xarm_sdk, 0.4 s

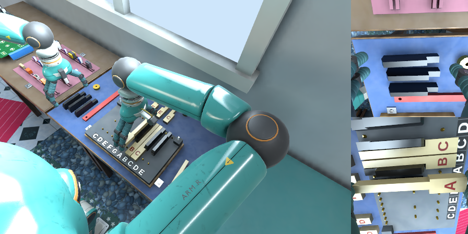R 400 -13 82, -1 -1 -100, -100 2 1, 126, tips 0 -82 141, 12 81 142, -12 82 142. L 372 311 52, -1 0 -100, 100 -8 -1, 114, tips 0 66 145, 12 -65 147, -12 -65 146. Base. Camera 189 -275 619, 50 29 -82, 59 -81 7
right.set_servo_cartesian([400.3, -12.9, 81.5, 179.4, -0.4, -91.4])
right.set_gripper_position(850)
right.move_thumb(0.0, -82.4, 141.1)
right.move_index(11.5, 81.5, 142.2)
right.move_middle(-11.5, 81.9, 141.9)
left.set_servo_cartesian([372.2, 310.9, 52.2, -179.4, -0.1, 85.6])
left.set_gripper_position(768)
left.move_thumb(0.0, 66.1, 145.3)
left.move_index(11.5, -64.8, 146.6)
left.move_middle(-11.5, -64.9, 146.4)
base.move(0.0, 0.0, 0.0)

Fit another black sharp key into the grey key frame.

right.set_servo_cartesian([399.7, -12.6, 76.4, 178.9, 0.0, -90.3])
right.move_thumb(0.0, -69.6, 146.2)
right.move_index(11.5, 70.4, 146.2)
right.move_middle(-11.5, 73.9, 144.9)
left.set_servo_cartesian([372.2, 312.3, 47.1, -179.4, -0.3, 85.7])
left.set_gripper_position(766)
left.move_index(11.5, -64.3, 146.3)
left.move_middle(-11.5, -65.1, 146.4)
